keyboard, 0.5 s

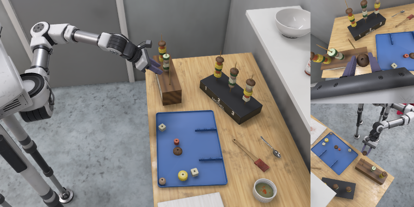R -29 814 939, 69 71 14, 20 -1 -98, 36. Base. Camera 1044, -4 74 67, 100 5 0

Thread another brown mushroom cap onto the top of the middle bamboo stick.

> a4 r56 w77 e2 x1
